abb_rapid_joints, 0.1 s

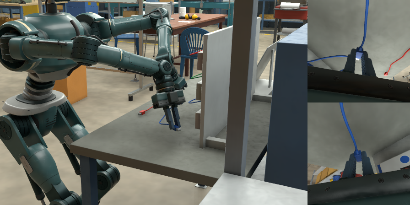R joints 93 2 -112 69 -107 76 -75, 585 -26 60, 40 -24 -89, 54 84 1, 15. L joints 105 34 -126 103 -101 83 -36, 473 258 61, 12 46 -88, -97 25 0, 15. Torso joints 311. Base. Camera 1147 -1250 555, -45 85 -29, 88 47 0
T_ROB_R: MoveAbsJ [93.4,2.4,-111.8,69.1,-107.0,75.9,-74.6], vmax, fine, tool0;
T_ROB_R: g_MoveTo 14.7;
T_ROB_L: MoveAbsJ [105.5,34.3,-125.6,103.1,-101.1,83.5,-36.0], vmax, fine, tool0;
T_ROB_L: g_MoveTo 14.8;
Set_torso [311.0];
Set_base [0.0,0.0,0.0];

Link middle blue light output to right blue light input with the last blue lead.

T_ROB_R: MoveAbsJ [94.4,3.7,-111.7,72.5,-107.5,75.0,-76.4], vmax, fine, tool0;
T_ROB_R: g_MoveTo 0.0;
T_ROB_L: MoveAbsJ [106.2,34.5,-125.9,104.0,-104.7,80.7,-43.3], vmax, fine, tool0;
T_ROB_L: g_MoveTo 0.0;
